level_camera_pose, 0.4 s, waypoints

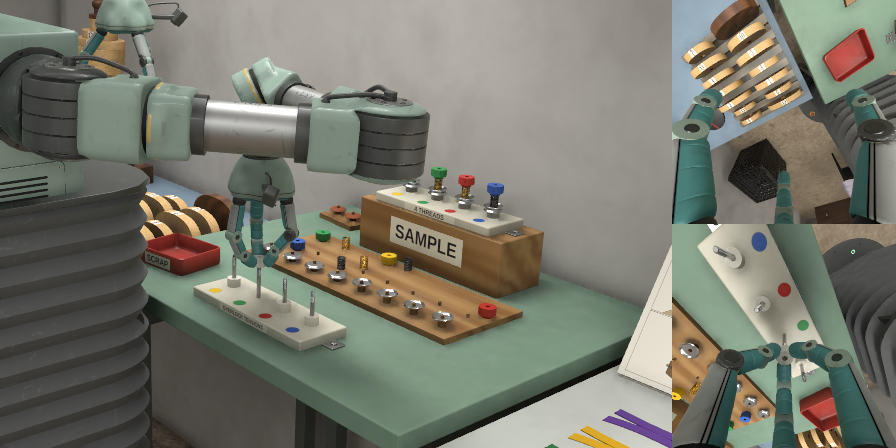R -90 479 1363, 0 100 0, -95 0 31, 13, tips 0 -13 146, 13 8 145, -14 8 146. L -344 299 1702, 0 100 0, 67 0 -75, 142, tips 0 82 147, 71 -41 147, -71 -41 147. Base. Camera 559, 1 30 95, 100 -4 0
R478620591500600500405500531013t500500500i500500500m500500500 L414575675500600500567500425142t500500500i500500500m500500500 B500500500

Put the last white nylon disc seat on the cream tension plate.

R478621591500600498405501531000t500515492i482492490m520488487
